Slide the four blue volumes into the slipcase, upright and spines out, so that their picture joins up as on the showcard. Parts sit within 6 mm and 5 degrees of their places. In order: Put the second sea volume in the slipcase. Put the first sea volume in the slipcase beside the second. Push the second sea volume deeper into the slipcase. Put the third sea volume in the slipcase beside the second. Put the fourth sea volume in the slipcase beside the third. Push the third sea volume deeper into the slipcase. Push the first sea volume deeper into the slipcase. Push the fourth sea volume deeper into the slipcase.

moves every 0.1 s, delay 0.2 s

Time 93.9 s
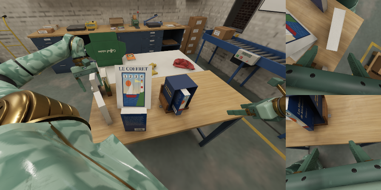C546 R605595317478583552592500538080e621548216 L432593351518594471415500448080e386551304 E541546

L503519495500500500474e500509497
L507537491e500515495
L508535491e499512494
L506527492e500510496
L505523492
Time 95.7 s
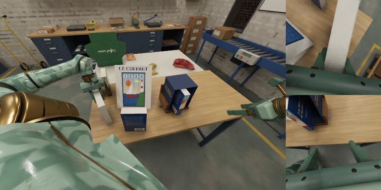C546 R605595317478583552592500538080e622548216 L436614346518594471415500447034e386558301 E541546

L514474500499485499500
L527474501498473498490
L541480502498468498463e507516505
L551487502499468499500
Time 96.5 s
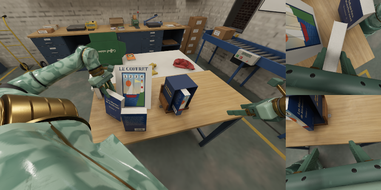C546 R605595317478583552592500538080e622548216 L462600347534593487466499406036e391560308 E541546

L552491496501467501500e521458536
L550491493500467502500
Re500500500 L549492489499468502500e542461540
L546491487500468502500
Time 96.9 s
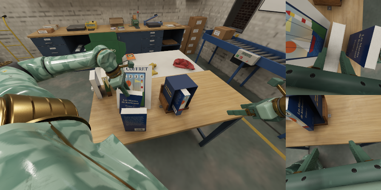C546 R605595317478583552592500538080e622548216 L483598347534594503509500400034e396547319 E541546

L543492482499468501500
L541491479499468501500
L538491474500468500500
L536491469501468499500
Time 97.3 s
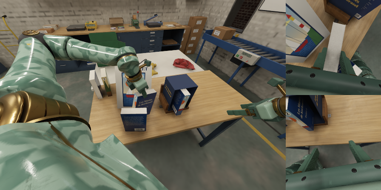C546 R605595317478583552592500538080e622548216 L505595340524595518561499421034e425529339 E541546

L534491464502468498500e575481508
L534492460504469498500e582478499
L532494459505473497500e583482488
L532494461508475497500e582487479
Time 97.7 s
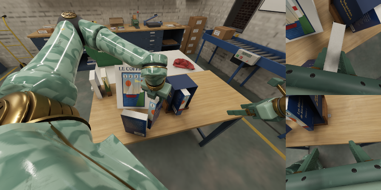C546 R605595317478583552592500538080e622548216 L520592328515594530589501454034e449522344 E541546

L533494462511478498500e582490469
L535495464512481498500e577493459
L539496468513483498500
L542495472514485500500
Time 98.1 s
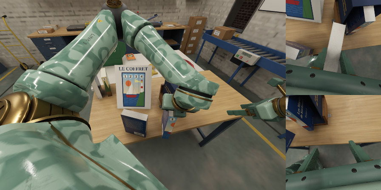C546 R605595317478583552592500538080e621548216 L536590309501588548600501496034e494515330 E541546

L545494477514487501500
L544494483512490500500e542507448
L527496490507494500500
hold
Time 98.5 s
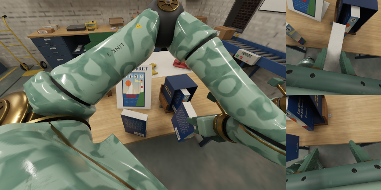C546 R605595317478583552592500538080e621548216 L553588299488578562598501518034e514514312 E541546

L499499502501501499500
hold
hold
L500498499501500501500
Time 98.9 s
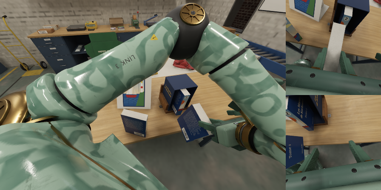C546 R605596317478583552592500538080e622548216 L560588297485574565597499523034e520516305 E541546

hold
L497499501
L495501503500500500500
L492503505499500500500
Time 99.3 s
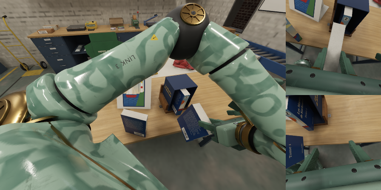C546 R605596317478583552592500538080e621548216 L560588297484574566597500523034e519516305 E541546

L489505507497500499500
L486507509496500499500
L482508511495499499500
L481509512494499499500
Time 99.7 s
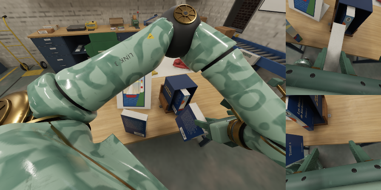C546 R605596317478582552592500538080e621548216 L556591300486577562597499523034e515518312 E541546

L482508512495500500500
L483507513496500500500
L483506514496500499500
L482505516497500500500
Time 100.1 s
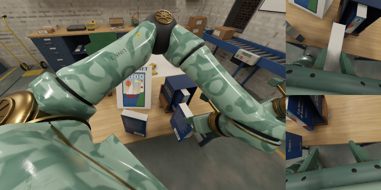C546 R605596317478583552592500538080e621548216 L548595305487582555597500523034e507521323 E541546

L483503516498500501500
L485501517
L484501518500499500500
L483501519500499500500
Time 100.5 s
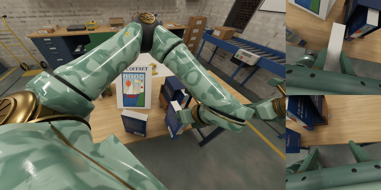C546 R605596317478582552592500538080e621548216 L541598313488585551597500523034e498522331 E541546

L483501520499500500500
L485500518
L487501515500500500500
L491502510
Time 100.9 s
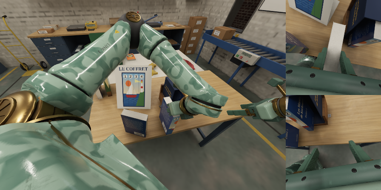C546 R605596317478582552592500538080e621548216 L534599322488586549597500523034e488522337 E541546

L495503505
L498504502
L499505500
L499503500
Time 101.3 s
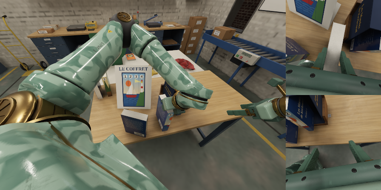C546 R605596317478583552592500538080e621548216 L531601326488586549597500523034e485523338 E541546

L500500500500500500500
hold
hold
L499501500499500500520
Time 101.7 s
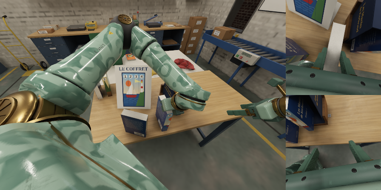C546 R605596317478582552592500538080e621548216 L531602326488586549597500523034e485524339 E541546

L499501499
L500507497
L502513494
L502516492
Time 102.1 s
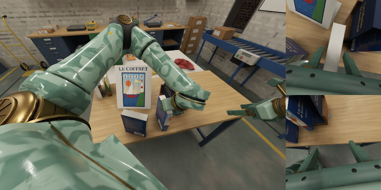C546 R605596317478583552592500538080e621548216 L531602326488587549597500524054e485524339 E541546

L502516492
R500499500 L502516492
L501516493500500499492
L501510496
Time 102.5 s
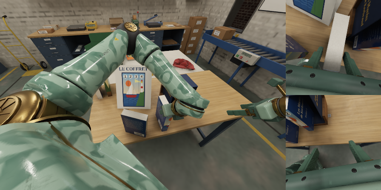C546 R605596317478583552592500538080e621548216 L532609323488587548597501524054e488529338 E541546

L500504499500500500460
L499501500500500500460
L499501500500500500490
L500501501500500500490
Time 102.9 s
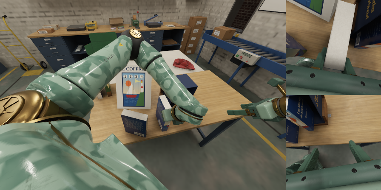C546 R605595317478582552592500538080e622548216 L532614321488587549597500524034e491532338 E541546

L500501501500500500490
hold
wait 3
L500491500
L503481498501500500500
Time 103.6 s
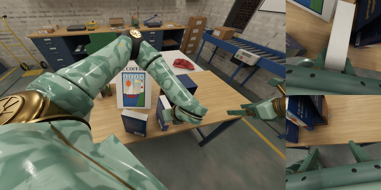C546 R605595317478582552592500538080e622548216 L532614322488587549597500523034e491532338 E541546

L516479486505500501500
L531481472509500502500
L539484466511499502500
L541488467510500501500
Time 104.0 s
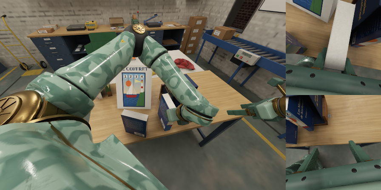C546 R605595317478583552592500538080e622548216 L539606315486583554597501524034e501528331 E541546

L542490470510501501500
L539491475509501501500
L524494485506501501500
L508497495
